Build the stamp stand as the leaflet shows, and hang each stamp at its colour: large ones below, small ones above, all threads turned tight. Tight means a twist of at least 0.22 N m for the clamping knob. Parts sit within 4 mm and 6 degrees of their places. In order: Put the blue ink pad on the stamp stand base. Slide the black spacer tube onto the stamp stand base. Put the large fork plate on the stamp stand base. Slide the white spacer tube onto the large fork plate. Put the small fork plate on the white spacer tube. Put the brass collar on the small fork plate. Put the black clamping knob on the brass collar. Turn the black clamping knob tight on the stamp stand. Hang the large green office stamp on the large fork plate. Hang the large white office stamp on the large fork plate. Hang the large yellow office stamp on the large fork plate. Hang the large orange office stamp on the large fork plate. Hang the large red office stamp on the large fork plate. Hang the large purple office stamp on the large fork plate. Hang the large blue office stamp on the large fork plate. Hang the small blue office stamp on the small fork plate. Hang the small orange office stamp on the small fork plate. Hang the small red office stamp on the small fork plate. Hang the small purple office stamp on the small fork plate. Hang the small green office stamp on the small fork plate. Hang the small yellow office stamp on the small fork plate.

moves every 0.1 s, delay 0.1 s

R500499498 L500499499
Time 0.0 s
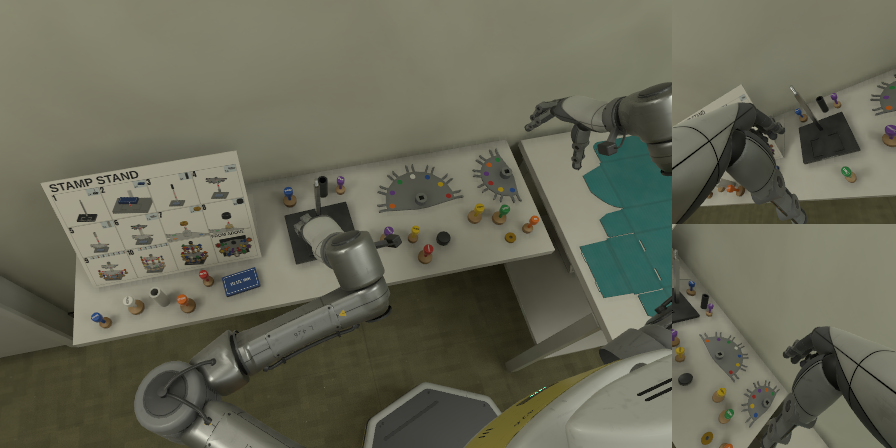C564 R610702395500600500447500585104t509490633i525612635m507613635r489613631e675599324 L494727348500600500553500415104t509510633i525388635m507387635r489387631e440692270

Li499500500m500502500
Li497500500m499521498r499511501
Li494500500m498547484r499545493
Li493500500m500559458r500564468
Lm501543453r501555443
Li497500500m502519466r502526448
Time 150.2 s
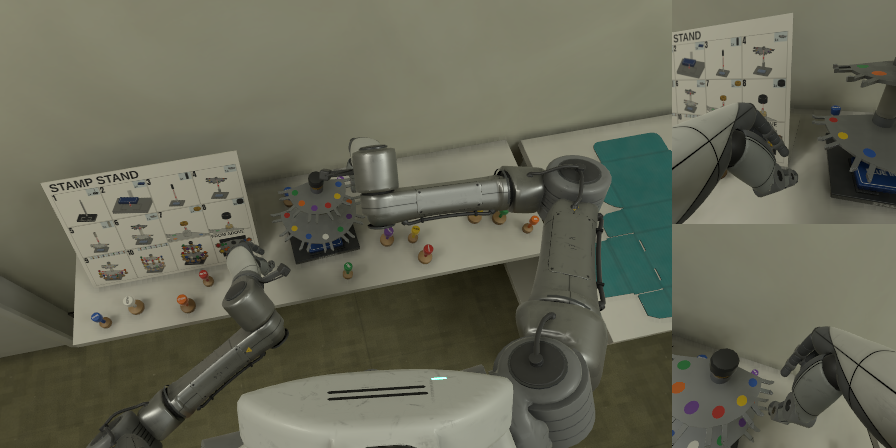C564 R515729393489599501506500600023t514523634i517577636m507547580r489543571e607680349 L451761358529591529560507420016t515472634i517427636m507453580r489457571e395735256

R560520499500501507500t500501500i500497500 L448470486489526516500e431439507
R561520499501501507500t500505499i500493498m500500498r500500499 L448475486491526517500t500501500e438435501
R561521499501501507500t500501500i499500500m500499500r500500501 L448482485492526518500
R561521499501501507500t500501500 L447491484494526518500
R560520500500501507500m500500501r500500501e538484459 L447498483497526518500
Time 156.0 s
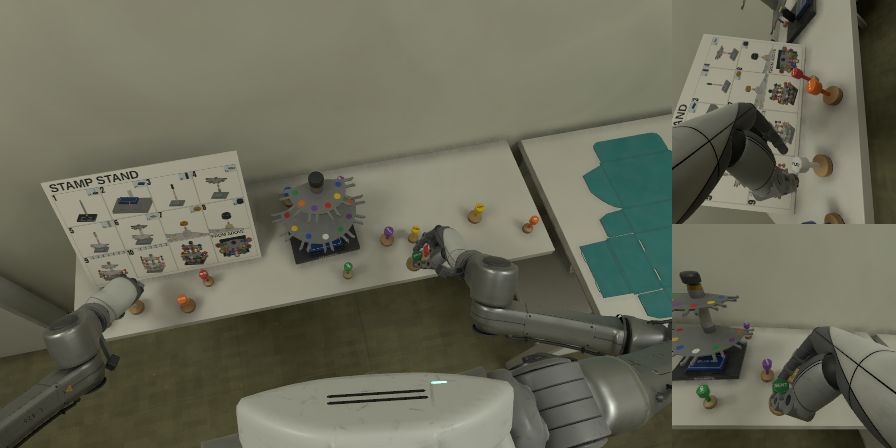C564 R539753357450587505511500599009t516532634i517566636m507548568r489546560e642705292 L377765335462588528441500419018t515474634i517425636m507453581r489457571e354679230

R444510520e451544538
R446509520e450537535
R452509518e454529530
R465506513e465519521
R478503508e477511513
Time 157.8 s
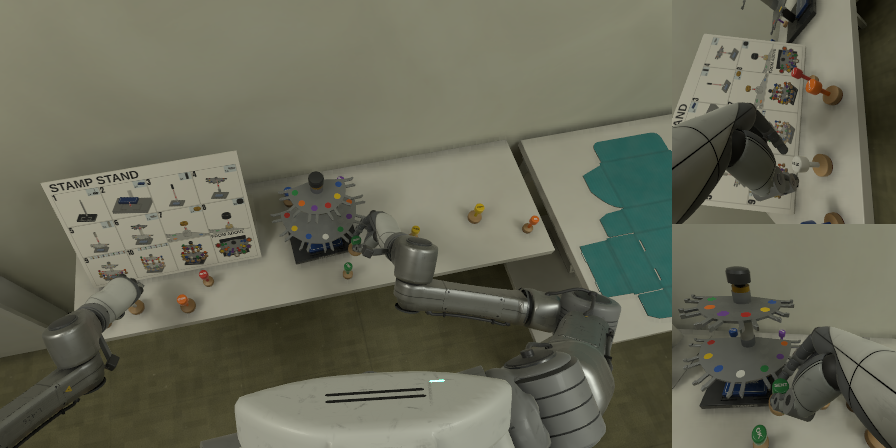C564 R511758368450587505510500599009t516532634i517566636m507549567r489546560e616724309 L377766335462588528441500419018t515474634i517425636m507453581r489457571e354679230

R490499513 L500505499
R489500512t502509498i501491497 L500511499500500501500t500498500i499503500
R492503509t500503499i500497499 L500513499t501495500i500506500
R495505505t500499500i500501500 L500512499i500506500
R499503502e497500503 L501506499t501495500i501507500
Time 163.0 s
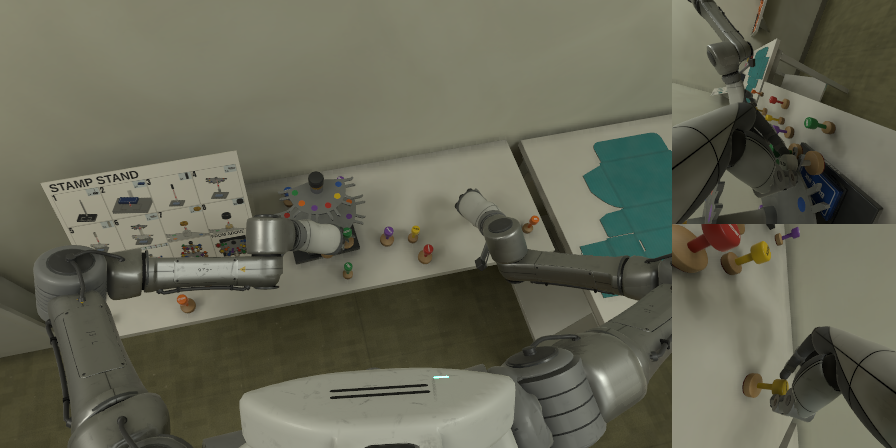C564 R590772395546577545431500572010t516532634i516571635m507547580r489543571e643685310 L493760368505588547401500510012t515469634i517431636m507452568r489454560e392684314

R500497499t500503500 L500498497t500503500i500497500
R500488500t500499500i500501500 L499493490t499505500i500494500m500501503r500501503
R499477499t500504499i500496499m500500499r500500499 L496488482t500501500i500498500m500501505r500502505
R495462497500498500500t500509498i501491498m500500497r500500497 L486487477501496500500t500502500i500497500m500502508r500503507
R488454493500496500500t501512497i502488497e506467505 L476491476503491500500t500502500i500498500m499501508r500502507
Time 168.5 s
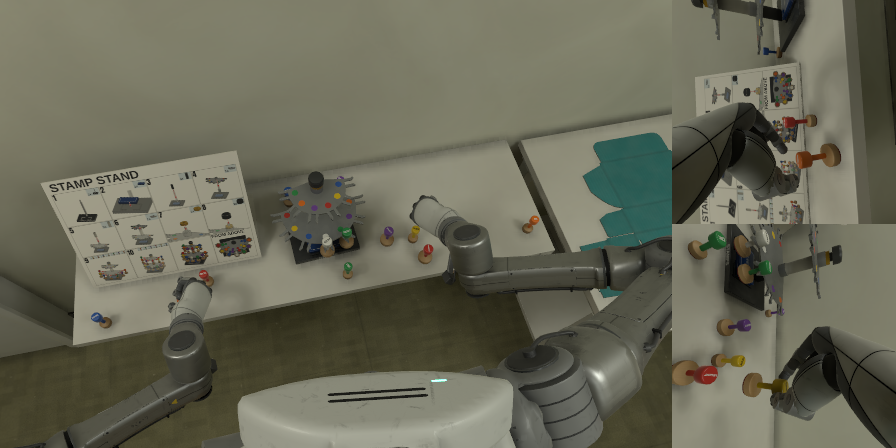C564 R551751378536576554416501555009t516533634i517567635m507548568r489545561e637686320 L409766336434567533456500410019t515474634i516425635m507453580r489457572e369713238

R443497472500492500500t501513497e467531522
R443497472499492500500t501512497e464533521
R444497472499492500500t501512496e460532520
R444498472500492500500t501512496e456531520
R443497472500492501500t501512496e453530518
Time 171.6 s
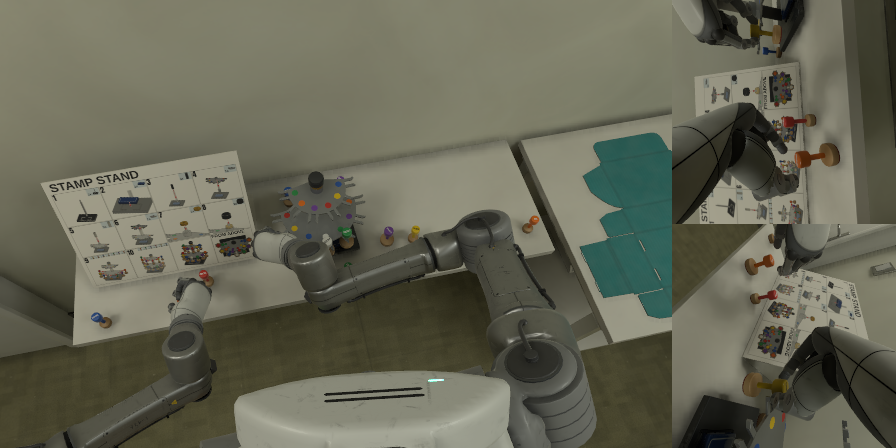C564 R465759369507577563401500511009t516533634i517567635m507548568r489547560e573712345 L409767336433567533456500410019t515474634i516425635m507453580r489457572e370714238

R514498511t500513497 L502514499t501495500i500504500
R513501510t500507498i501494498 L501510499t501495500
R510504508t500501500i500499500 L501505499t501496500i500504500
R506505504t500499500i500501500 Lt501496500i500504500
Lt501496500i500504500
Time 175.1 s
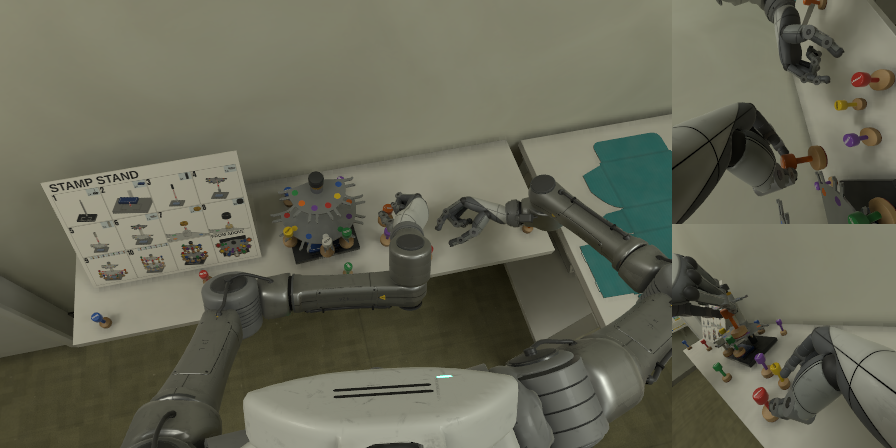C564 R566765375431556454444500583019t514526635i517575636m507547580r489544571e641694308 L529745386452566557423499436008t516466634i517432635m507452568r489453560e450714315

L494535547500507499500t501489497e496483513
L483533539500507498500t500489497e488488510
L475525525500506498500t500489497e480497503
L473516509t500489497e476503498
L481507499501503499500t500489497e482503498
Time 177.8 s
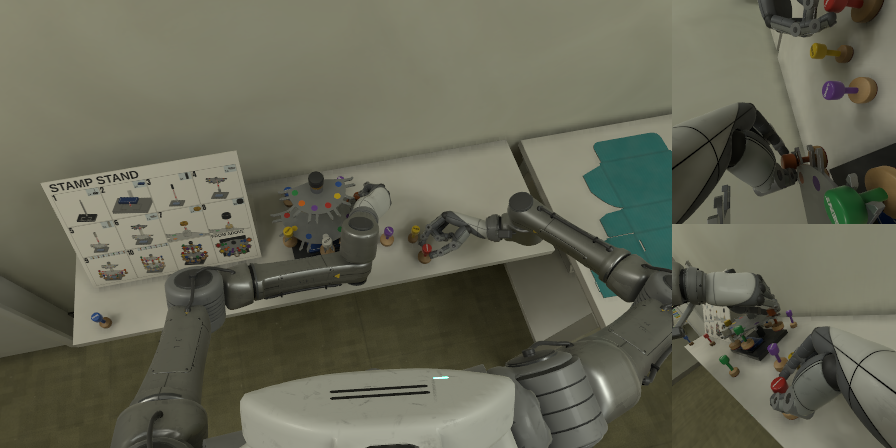C564 R556772368431556454444500583009t516533635i516569636m507547580r489544571e640698306 L512760397458567562417500444010t516467634i517430635m507452568r489453560e434712316

Rt501507498i501494498m500500499r500500499 Li500499500
Rt501511496i501490496m500500496r500500497 Lt500501500
R500493500t501513496i502488496 L502495495t500503500i500497500
R501483502t501512497r500500497e504487505 L506489488t500500499i500501500
R509477513t501513497m500500497r500500497 L512486481500504500500t500503500i500497500m500501502r500501502
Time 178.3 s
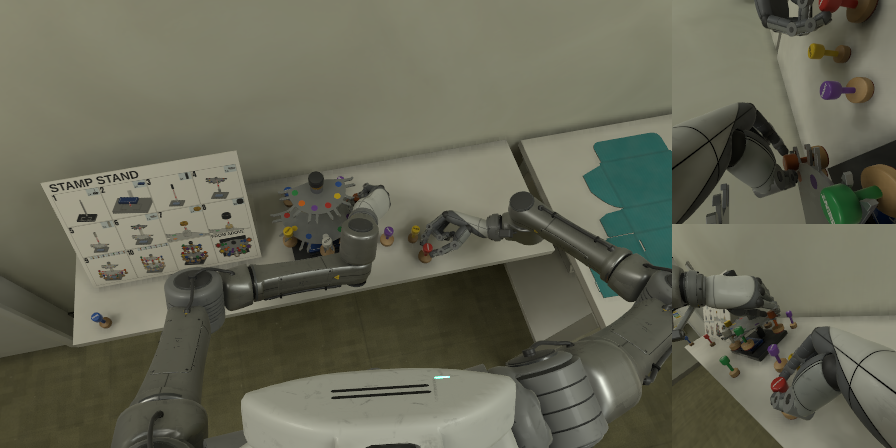C564 R556769369431556454444500583008t516534634i517568635m507547577r489544568e641696307 L514758395458567562417500444014t515469634i516428635m507452568r489453560e434713316

R518478530t501513497m500500497r500500497 L516488477500511500500t499504500i500497500m500501506r500502505e494494503
R514478544t501513496i501489497m500500497r500500497 L517494477500519500500m500502508r500501506e486490504
R498475551499500500500t501513496m500500497r500501497 L517500480500526500500m500501508r500501506e480487505
R481469549t501512496m500500497r500501497 L516504482499530500500m500500503r500501505e478485506
R468464542500499499500t501512497m500500497r500501497 L517505481499532499500m500500502r500502505e481482507
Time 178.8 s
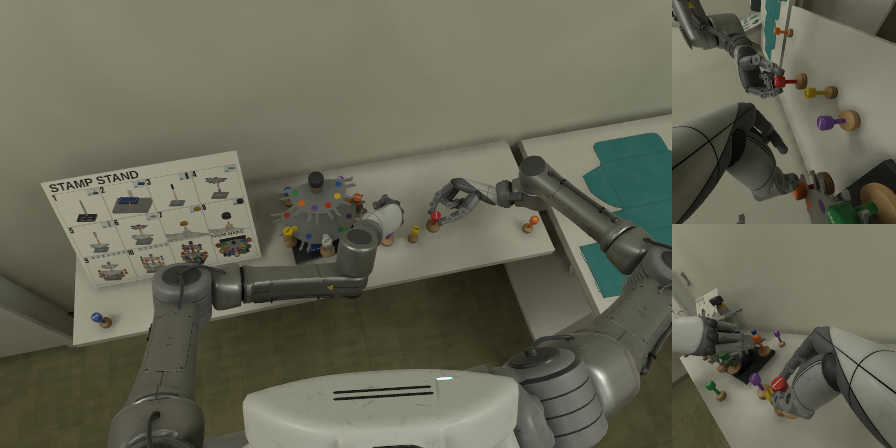C564 R558757390431555453444500583008t516534634i516569635m507547572r489545563e634692319 L523756385481566572403499475018t515473634i517425635m507454577r489455568e426708317

R461461532t501512497m500500497 L516508482499532499500m500500502
R456459523500499499500t501512497m500500497r500501498 L513514484499531499500
R453458516500498500500t501512497m500501497 L508518489499527499500m500500502
R451457513500498500500t501512497r499502499 L504519494499521499500m500499502
R451457511500498499500t500512497 L500514498499513500500
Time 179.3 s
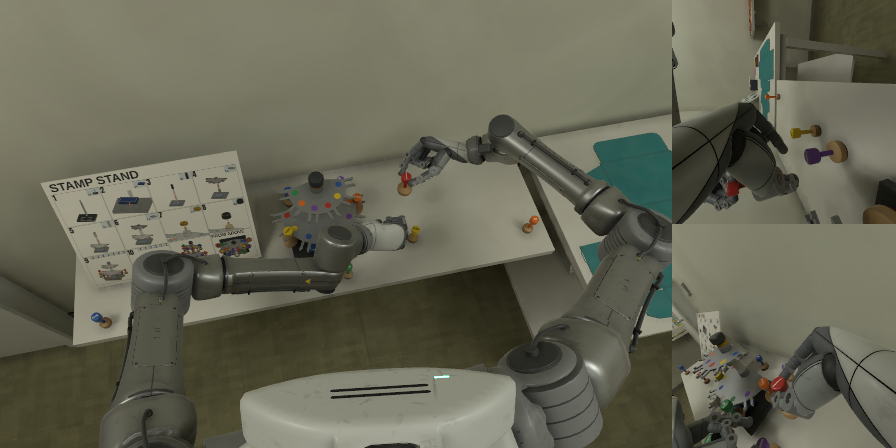C564 R536737402433556450441501581008t516534634i516569635m507548568r489546560e626685333 L531763379517567573403500523018t515473634i517425635m507454579r489457571e421702320

R450458506499498499500t500512497e480480527 L499507499
R449458501499497499500t500512496
R449457497500497499500t500512496
R449457494500497499500t500512496
R450458491499496499500t500512497i502488497
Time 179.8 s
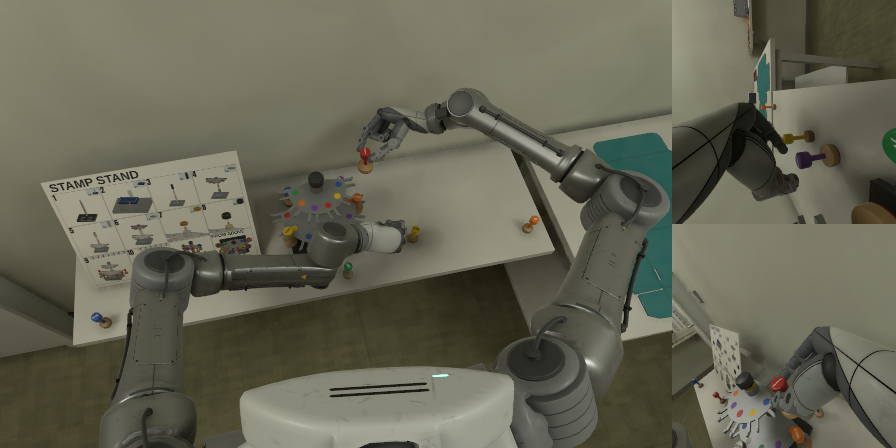C564 R511716403437556446437504577008t516534634i516569635m507548568r488547560e616675345 L531766379520567571404500528018t515473634i517425635m507453580r489457571e421701320

R448460490499496500500t500512497e473481522
R447463490499497500500t500512497
R444472492500499500500t500512496
R440486494501501500500t500512496
R440504497502504501500t500512496e460501518
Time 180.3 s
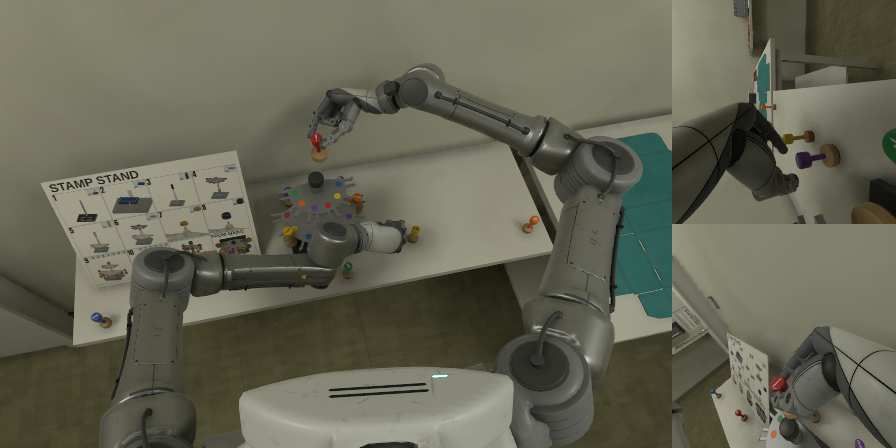C564 R484701399440556443434506575008t516534634i517569635m507548568r488547560e601667355 L531766379520567571404500528018t515473634i517425635m507453580r489457571e421701320

R443521501502506502500t500512497e458506516
R454537505502507502500t500512497e463516510
R467550507503507502500t500512497
R483559508502506501500t500512496
R497563508502505501500t500512496
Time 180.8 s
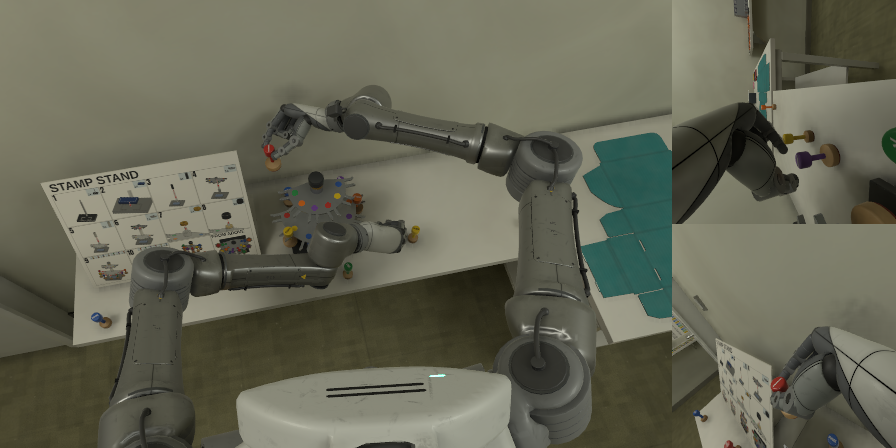C564 R462720403434556450440502580008t516534634i517569635m507548568r488547560e584676359 L531766379520567571404500528018t515473634i517425635m507453580r489457571e422701320

R503564506501502500500t500512496
R503565502500498499500t500512497e476548488
R493560492498491496500t500512497
R480551479495482494500t500512497
R472538468493476492500t500512497
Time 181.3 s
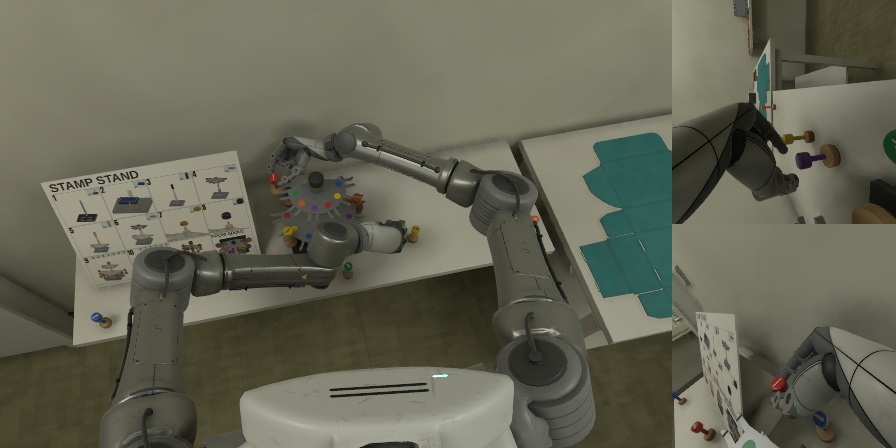C564 R460751401442556441432507573008t516534634i517569635m507548568r488547560e569697354 L531766379520567571404500528018t515473634i517425635m507453580r489457571e421701320

R471528462493473491500t500512496
R482515466495476492500t500512496
R498505473496482494500t500512496
R508499484498490496500t500512497
Rt500512497
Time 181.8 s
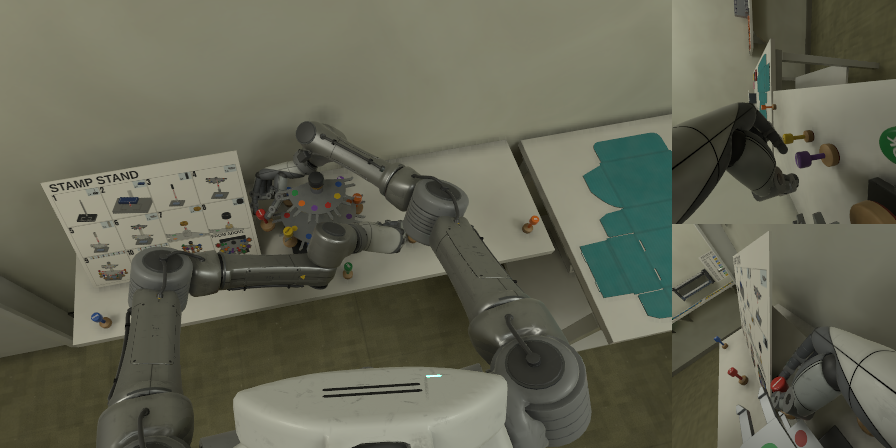C564 R455759386473554420412520544008t516534634i517569635m507548568r488547560e545697353 L531765379521567571404500528018t515473634i517425635m507453580r489457571e422701320

Rt500512497 L501499499
Rt500512497
Rt500512496
Rt500512496
Rt500512496
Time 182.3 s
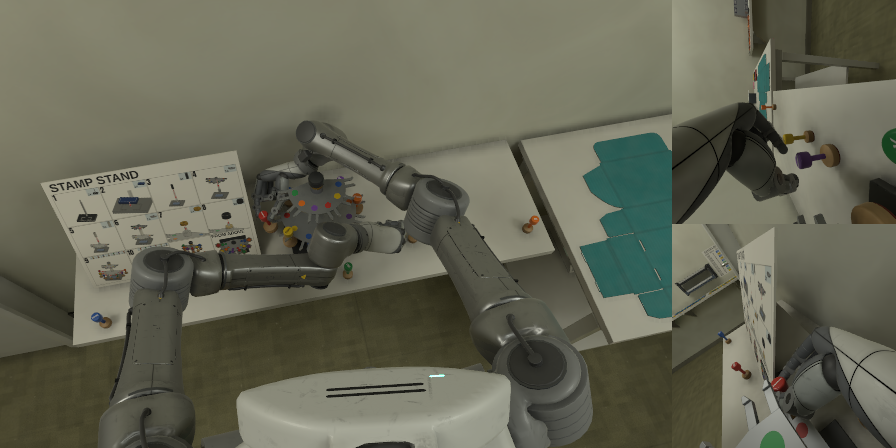C564 R455759386474554420412521543008t516534634i517569635m507548568r488547560e545697353 L531765379520567571404500528018t515473634i517425635m507453580r489457571e421701320

R503498497t500512497 L502499499
Rt499512497
Rt499512497
Rt499512497
Rt499512496
R502498498t499512496 L500501499
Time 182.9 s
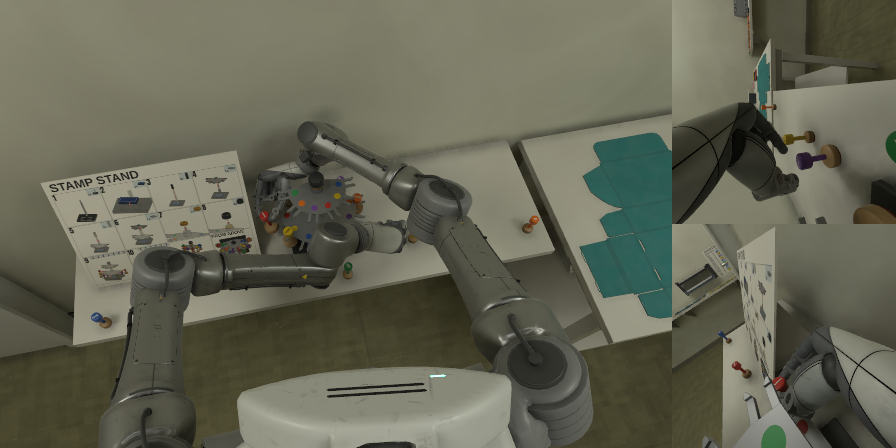C564 R456759386474554420412521543008t516534634i517569635m507548568r488547560e546697353 L531765379520567571404500528018t515473634i517425635m507453580r489457571e422701321

R507498499t499512496 L499507499
R513499501t499512497 L499512500501500499500t500498500i499502500
R517499502t499512497 L499515500t501496500i500505500
R516500501t499508498i501491498e505497502 L500513499t501496500
R512502501t500502499i500497499 Lt500496500i500505500
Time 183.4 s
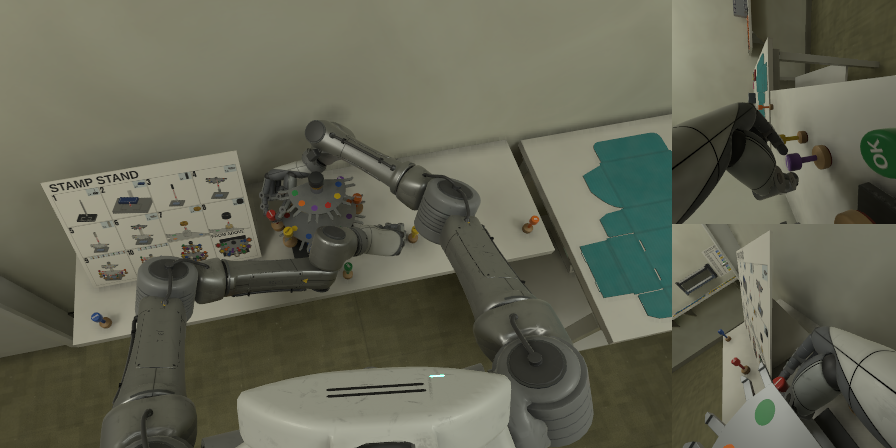C564 R462759387474555420412521543008t516534634i517569635m507548568r488547560e552698354 L531771379521567572404501528013t515470634i516428635m507453580r489457571e423707317

R507504500t500499500i500501500 Lt500497500i500505500
L499500499t500497500i500505500
Rt500499500 Lt500497500i500503500
R502502498500500499500t500499500i499501500 L500500500t500497499i501504499
R503500500t500497500i499503500 L500497500t500493498i501508497m500500497r500499498
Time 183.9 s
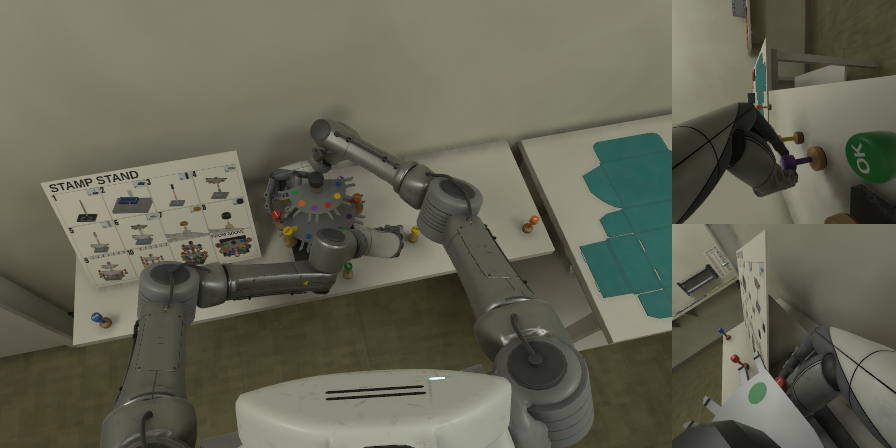C564 R463760387473554420412520543011t515532634i517570636m507548568r488547560e551697354 L531772379521567572404501528010t515468634i516431636m507453580r489457571e423707317

R505493505t500496500i499505500 L500491500t501489497i502513496r500500497
R504487512502502498500t500497500 L499482500t501488497m500500496r500500497
R493489520509506496500m500500501r500499501 L496473500500497500500t501488497m500500497r500500497
R487494524516511494500i500499500m500499506r500498505 L491468500500494500500t501487497m500500497r500500497
R502493526520514493500t500499500r501497507 L481475502500491500500t501488497m500500497r500500497
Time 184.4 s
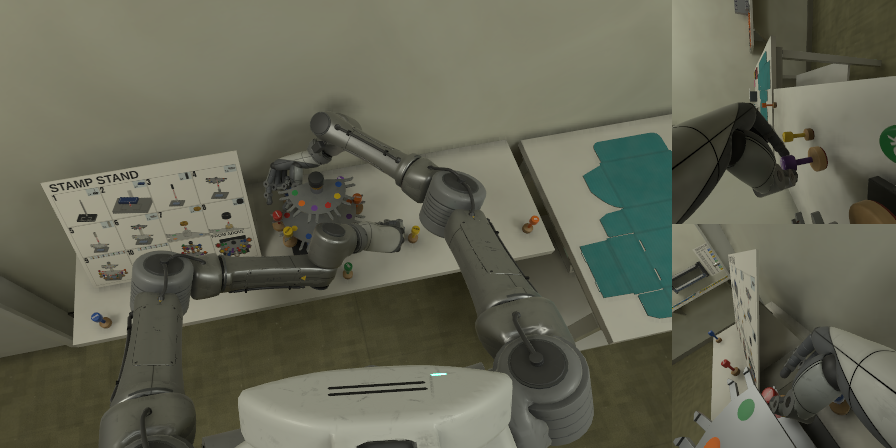C564 R461757395471564429417520552017t515529634i517575636m507548569r488546562e553694356 L529762379518567572403501524009t516468634i517433635m507453575r489456567e420701320

R525487525520515492500m499500506r501497507 L472485505500489500500t501488497m500500497r500500497
R545482521518513493500m499500506r500499506e562473508 L475494505500491500500t501488497m500500497r500499497
R554479516515511494500m499500506r500500504e562469504 L484497503500494500500t501488497m500500497r500499497
R558479515513510494500m500499504 L492498501t501488497m500500497r500499497
R559480514512511492500m500500502 L497499499t501488497m500500497r500499498
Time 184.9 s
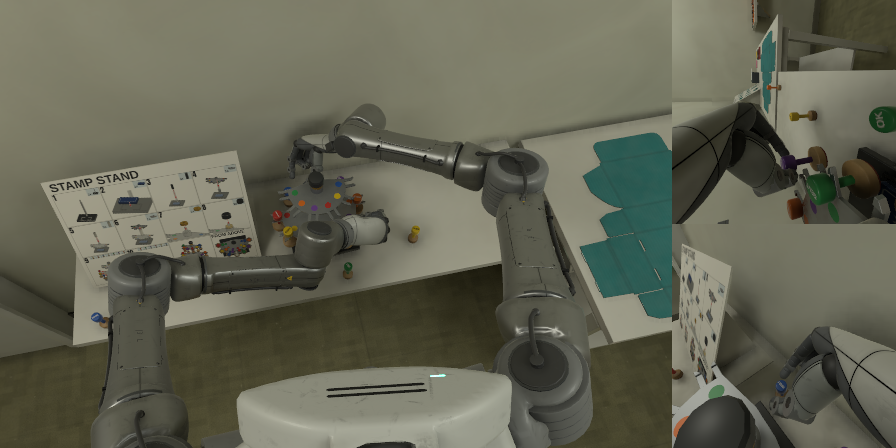C564 R482750408468585458432511573017t515528634i517574636m507547579r489544570e584680359 L519759382509567574401501511009t516468634i517433635m508453571r489455562e412700317

R558483513513513490500m500500502r500500501 L499499499501499500500t501488497r500499498
R557487509515515487500 Lt501488497m499499498r500498499
R557494503515516486500m500500501 Lt501488497
R556498495514515487500 Lt501488497
R555502483510510491500 Lt501488497
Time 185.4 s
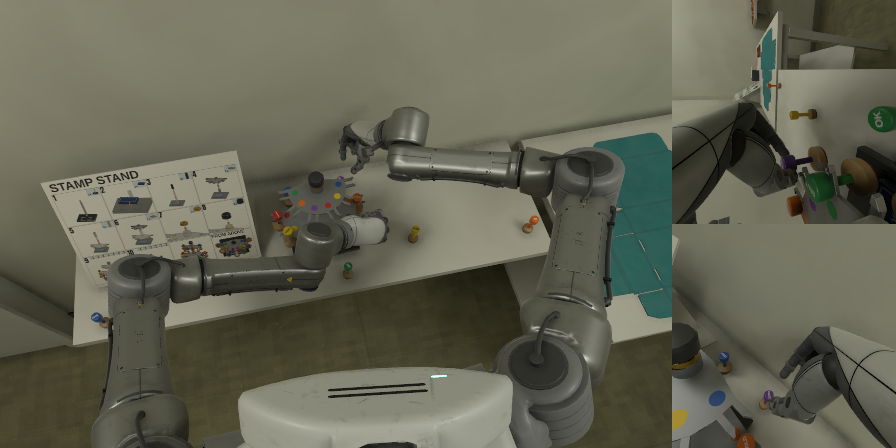C564 R513745413480597488455502589016t515528634i517574636m507547580r489544571e608675350 L519759382508566574401501510009t516468634i517433635m507452568r489453560e412701317

R554505472505505495500 Lt501488497
R553507465 Lt501488497
R552508462 Lt501488497
R549508463499500499500 Lt501488497
R544507466 Lt501488497
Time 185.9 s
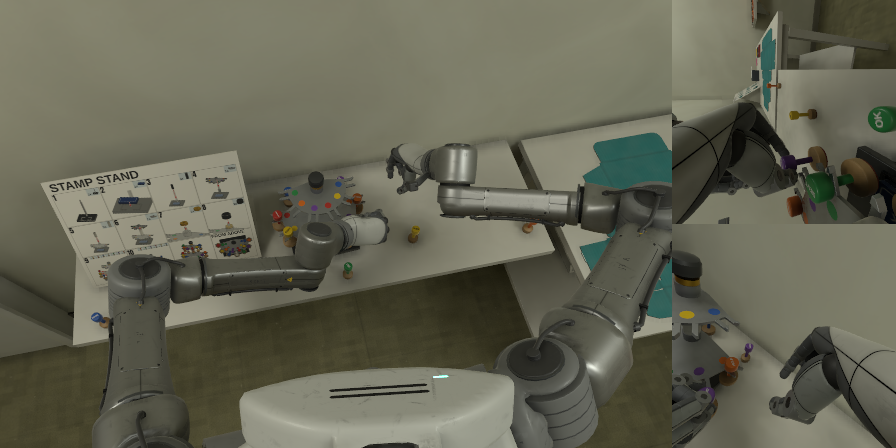C564 R542748396484599494459499591016t515528634i517574636m507547580r489544571e631673332 L519759382508566574401501510009t516468634i517433635m507452568r489453560e412701317

R534506474e523488476 Lt501488497
R523504483e514490485 Lt501488497
R511502492
hold
hold
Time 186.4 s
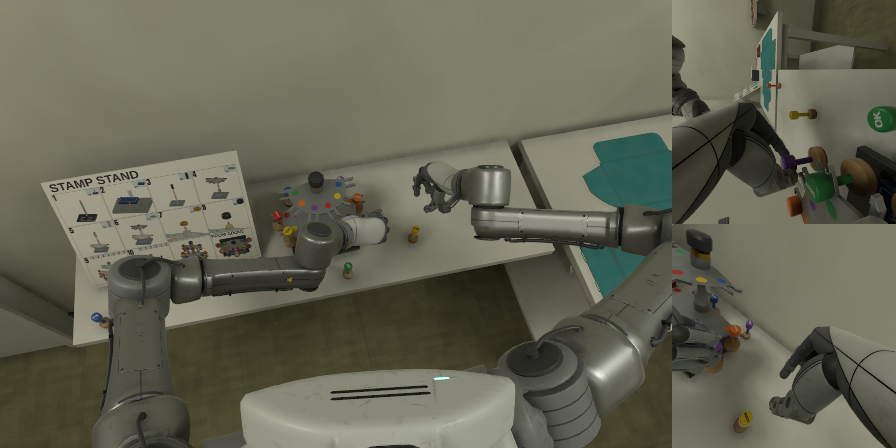C564 R550750390484599494459500591017t515528634i517574636m507547580r489544571e639669324 L519759382508566574401501510009t516468634i517433635m507452568r489453560e412701317

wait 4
R499499499
hold
hold
hold
R499499499e499508499
Re501517494
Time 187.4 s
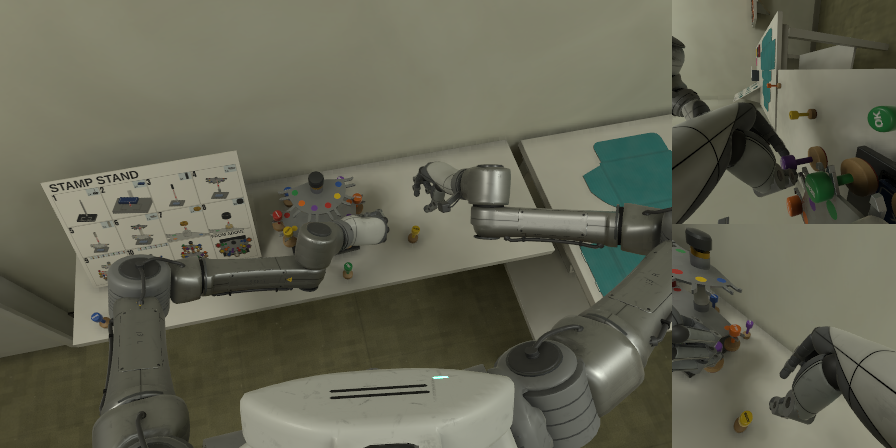C564 R550750390485599493459500591017t515528634i517574636m507547580r489544571e639670324 L519759382508566574401501510009t516468634i517433635m507452568r489453560e412701317

Re501526490
Re500530489
R499499498e499532488
Re497535487
Re495538486
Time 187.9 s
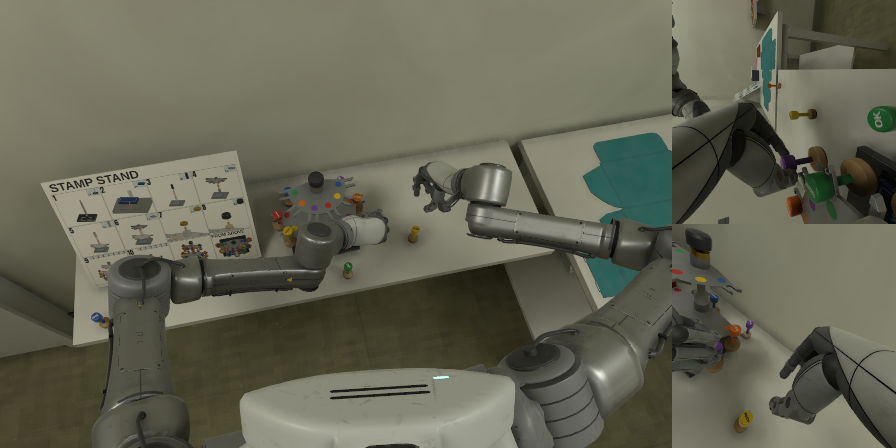C564 R550750390484599493459500591017t515528634i517574636m507547580r489544571e639684318 L519759382508566574401501510009t516468634i517433635m507452568r489453560e412701317

Re492539486
Re493528491
hold
hold
hold
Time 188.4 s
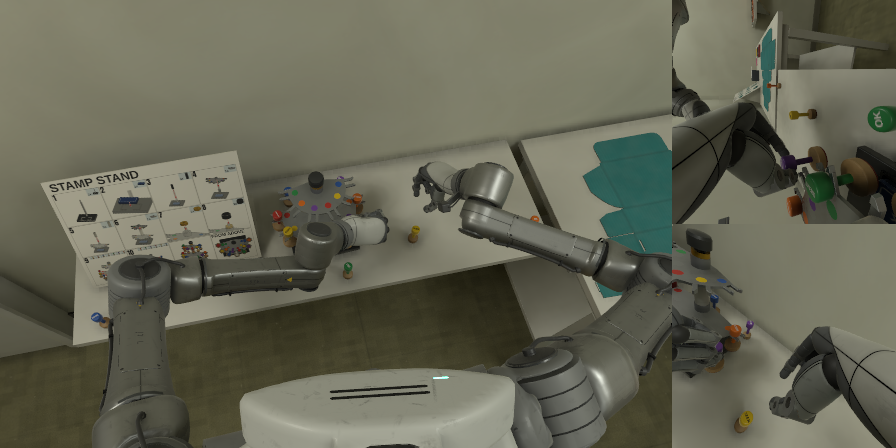C564 R550750390484599493459500591017t515528634i517574636m507547580r489544571e637695314 L519759382508566574401501510009t516468634i517433635m507452568r489453560e412701317

R500499499 L493498501
L487497503
L483498504
L483500504t501491498i501508498
L486503503t500497499i500503499
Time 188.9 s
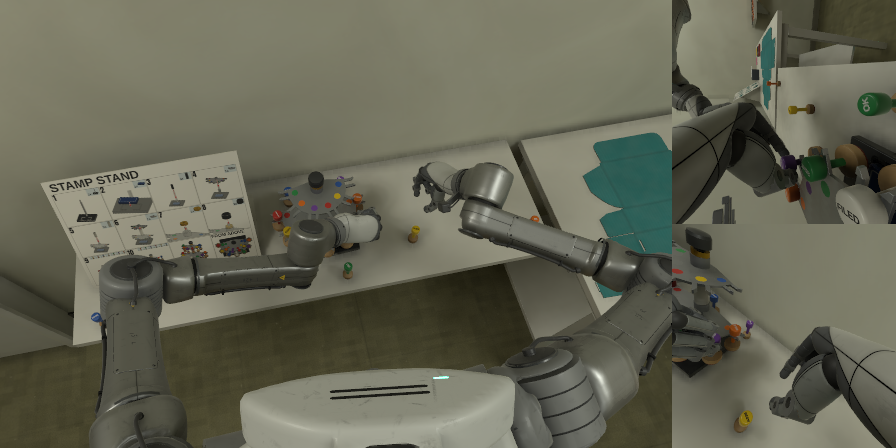C564 R550750390485599493459500591017t515528634i517574636m507547580r489544571e637695313 L512758384508566574401501510009t516468634i517433635m507452568r489453560e408700316

L491505502t500501500i500499500
L496504500
Lt500501500i500499500
Lt500501500
R498499500500499500500t500498500i500501500 L499498498t500503500i500498500
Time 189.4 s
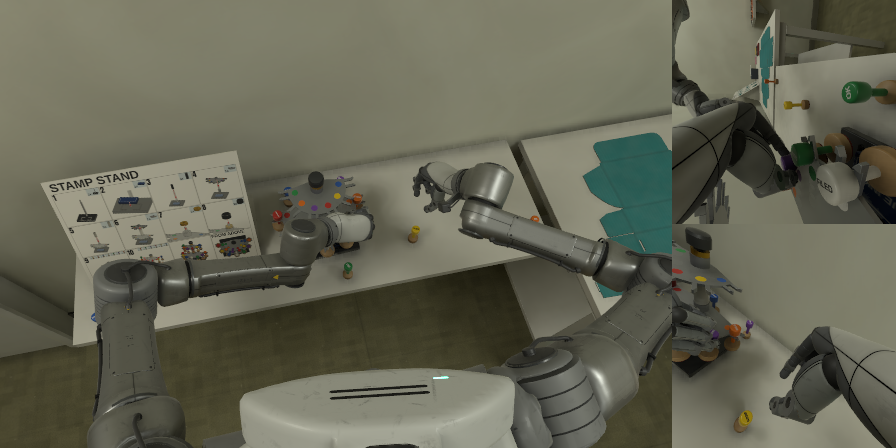C564 R550750390485599493459500591017t515528634i517574636m507547580r489544571e637695313 L511760384508566574401501510012t515469634i516431636m507452568r489453560e407700315

R492499503502494499500 L498491493t499504500i500496500
R484499508504488497500 L497484486499500500500t500501500i500499500
R475499514506480495500 L491481475498496500500t500503500i500496500m500500502r500501502
R469499519508475495500i499500500 L484483465496493500500m500502504r500502505e480488495
R466499521509472495500 L477485456493489500500m500501508r500501506e476492489
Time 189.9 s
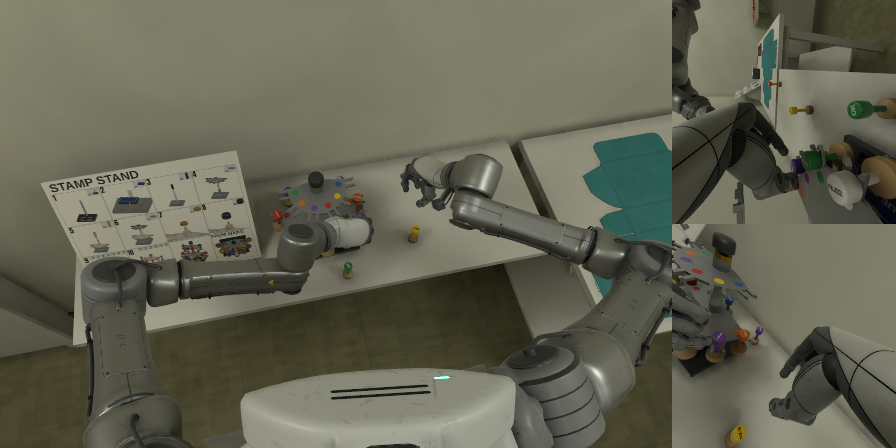C564 R541750396491600498437496578019t514526634i517575636m507547580r489544571e631693323 L508754375505569573400501506018t515473634i516426636m507452570r489454562e401696313

R466499521510471495500 L471486451492487500500r500501506e473494485
R466499521511470496500 L464489452491485500500m500500503r500501505
R467499521511470498500 L457491458491484499500m500500502r500502504
R467499522511471499500 L450494467490484499500m500500502r500501503
R467499522511471500500 L445498475490485499500
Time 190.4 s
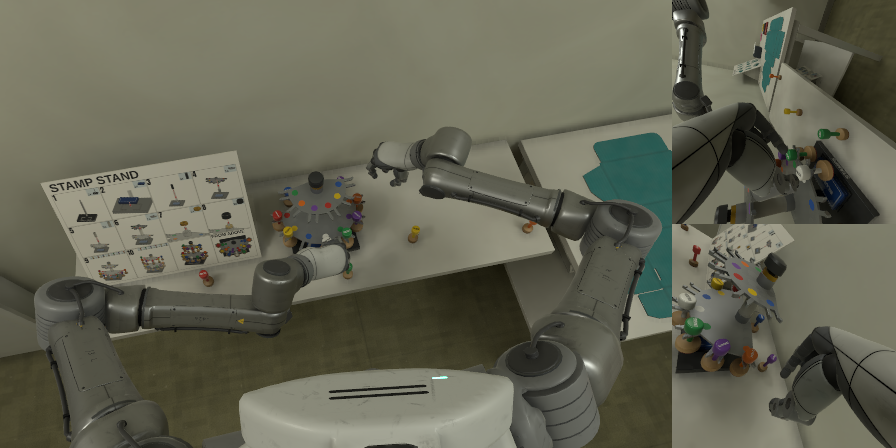C564 R525751408495599513407491534019t515526634i516575636m507547580r489544571e618687339 L488749353489579560402502481019t514474634i517425636m507453576r489457570e385695302

R467500521511471501500 L441501482491485498500m500500502e461485464
R468500522511471502500 L439502487492485498500m500500502
R466502519511471503500 L438503489492486498500m500500502
R461504515510471504500 L439504490492486497500m500500502
R453509507510472505500 L439503490492486497500
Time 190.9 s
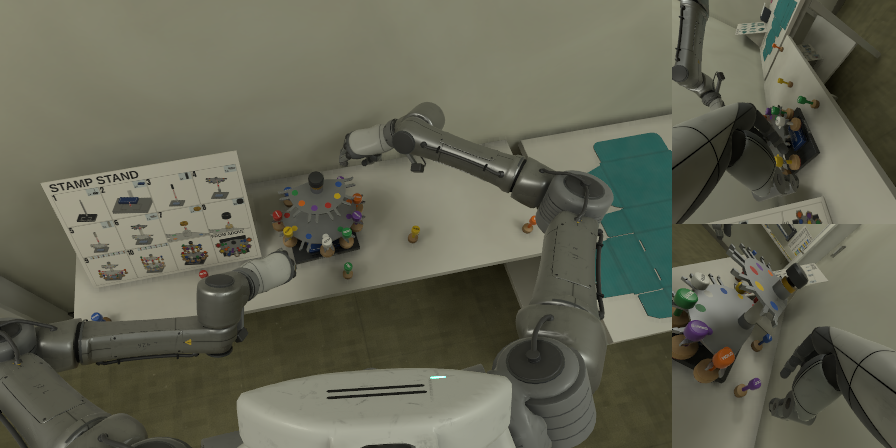C564 R506752419480595525403485482019t515526634i516575636m507547580r489544571e598688351 L457750346480588544410502457019t514474634i517425636m507453579r489456571e366686281

R447514499509474506500 L439503490492486496500e474472460
R444518491507477505500 L439502490493486496500e477470461
R444519486506480505500 L439503490493486496500e481471462
R446519484505482505500 L439503490493486495500e484472462
R451518485505484505500 L439502491494486495500e488473465
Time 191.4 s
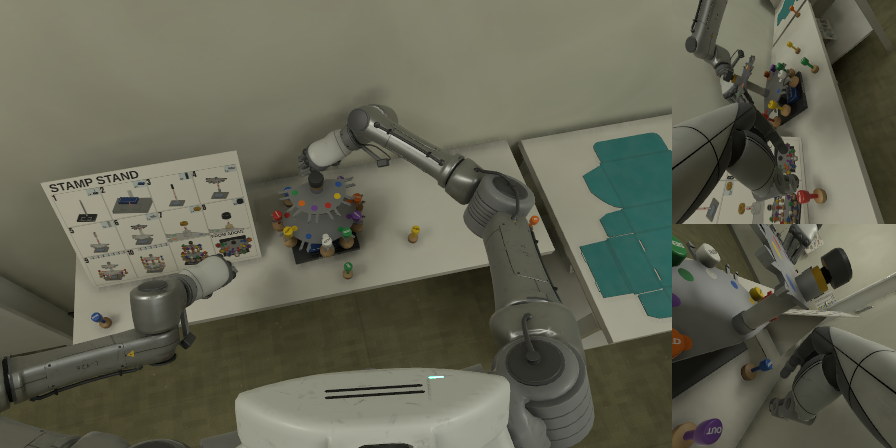C564 R475762415459588523422479441019t515526634i516575636m507547580r489544571e568697354 L423753340479594525425501434019t514474634i517425636m507454580r489456571e354672260

R463514488504487503500 L440503490494486495500e491473469
R475508492503491502500 L439503490494486495500e493473471
R489503495 L440503489494486494500e495474474
L440503489495486494500e497477479
L440502490495486494500
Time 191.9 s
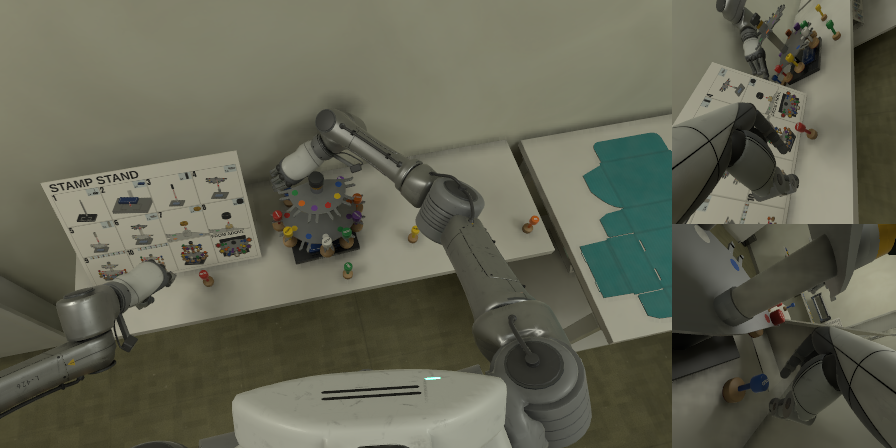C564 R465766412454586521429480432019t515526634i516575636m507547580r489544571e553699354 L394755335484598512442501419019t514474634i517425636m507454580r489456571e351658244

R502498499500500500500 L440502490496486493500
R501499499 L439503490496485493500
L439505489496486493500
L444509490496487494500
L453514492496488495500
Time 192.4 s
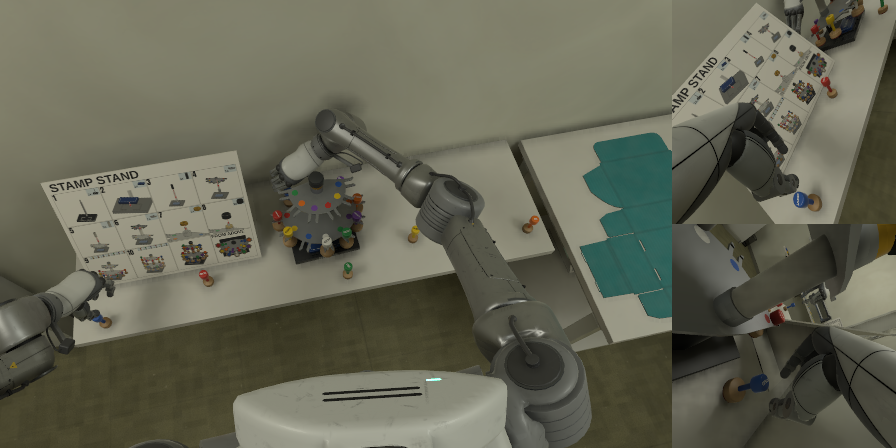C564 R465765412455586521429480432019t515526634i516575636m507547580r489544571e552698354 L364758329496600503463501407019t514474634i517425636m507454580r489456571e351648240

L471518495497491496500
L487518497499494498500
L498512498
hold
L502499499
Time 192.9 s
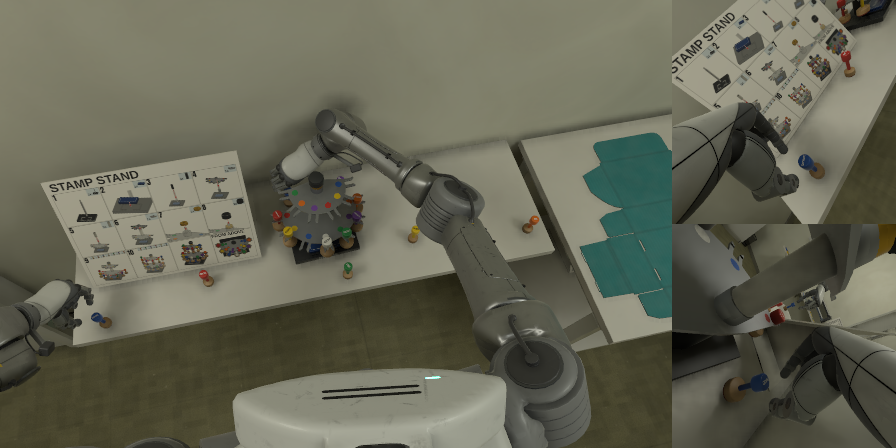C564 R465765412455587521429480432019t515526634i516575636m507547580r489544571e552698354 L355765328500600500472500404019t514474634i517425636m507454580r489456571e351651243

hold
hold
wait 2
R502498498 L503499499
R503498498
L503499499
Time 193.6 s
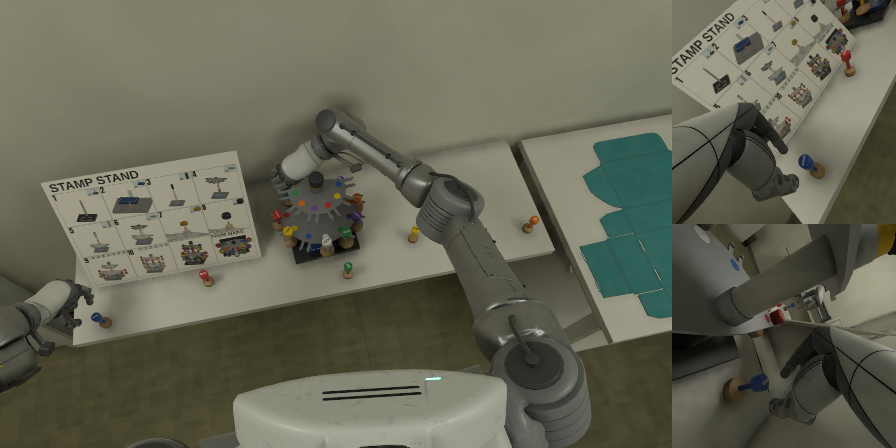C564 R465765412455587521429480432019t515526634i516575636m507547580r489544571e553698354 L355765328500600500472500404019t514474634i517425636m507454580r489456571e351652243

hold
hold
hold
R504504495
R507511491t500502500i500497500
R509514490t501505500i500494500
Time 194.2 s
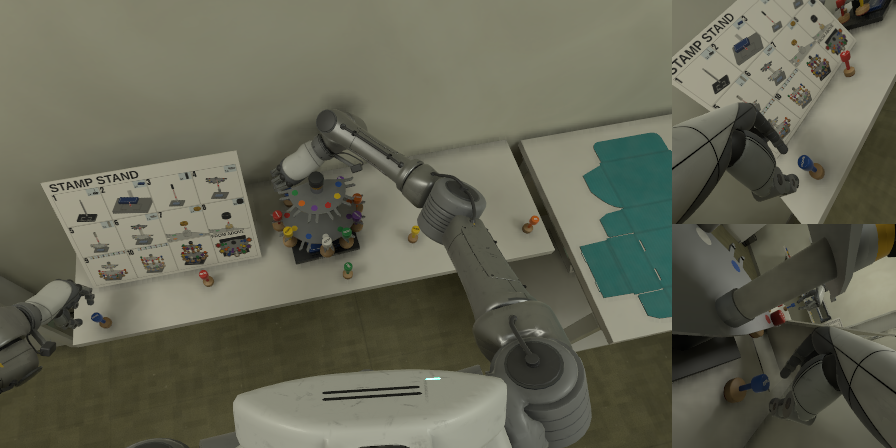C564 R466767411455587521429480432019t515526634i516575636m507547580r489544571e555700353 L356765328500600500472500404019t514474634i517425636m507454580r489456571e351652243

R508512492i500493500
R505507495t501504500i501493499
Rt501504500i501493499
Rt500501500i500498499
Rt500503499i500495499m500500499r500500499
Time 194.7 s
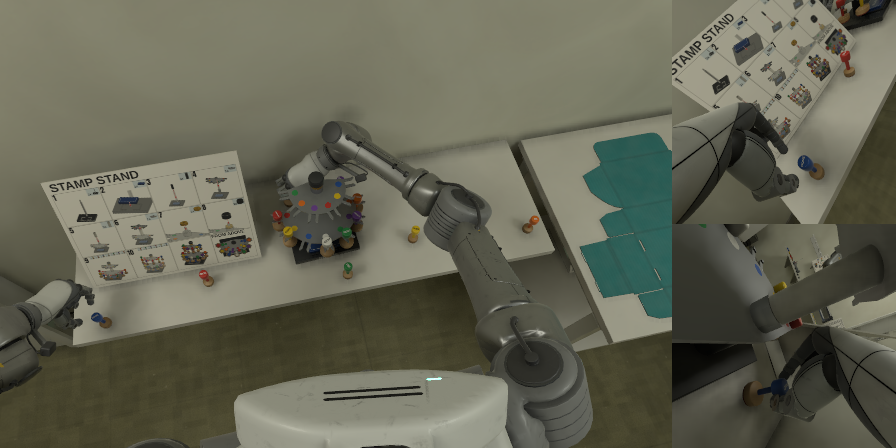C564 R468771409455586521429480432010t515531634i517568636m507547580r489544571e556703352 L356765328500600500472500404019t514474634i517425636m507454580r489456571e351652243

Rt501508498i501491498m500500497r500500497
R501497499t501512497i502488497m500500496
R502489500t501512497r500500497
R505481502500501501500t501513496i502488496m500500497r500500497
R515481508500507501500t501513496m500500497r500500497
